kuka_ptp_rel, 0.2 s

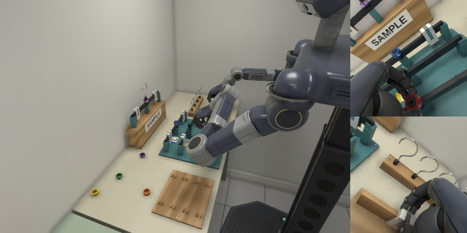R joints 77 63 -93 102 54 -56 16, 495 -295 68, 0 0 -100, 98 20 0, 17, tips 15 31 124, 24 62 125, 6 63 125, -9 40 66, -21 39 59. L joints 17 52 -82 110 17 -106 85, 428 14 99, 0 -4 -100, -98 -20 1, 20, tips 15 -26 124, 24 -62 126, 6 -62 125, -10 -43 56, -22 -42 51. Torso joints 589. Base. Camera 66 819 698, 47 -71 -52, -84 -53 -3

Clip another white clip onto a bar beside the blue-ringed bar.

R: GRIP(12.2)
R: SET_thumb({thumb_x 0.0, thumb_y -3.1, thumb_z 0.1})
R: SET_index({index_x 0.1, index_y -4.1, index_z 0.1})
R: SET_middle({middle_x 0.0, middle_y -3.1, middle_z 0.1})
L: PTP_REL {A1 0.22, A2 -0.22, A3 -0.26, A4 -0.15, A5 -0.24, A6 0.36, A7 -0.06}
L: GRIP(23.2)
L: SET_thumb({thumb_x -0.8, thumb_y 7.1, thumb_z 1.0})
L: SET_index({index_x 1.2, index_y -5.2, index_z 1.1})
L: SET_middle({middle_x 0.0, middle_y -4.1, middle_z 1.0})
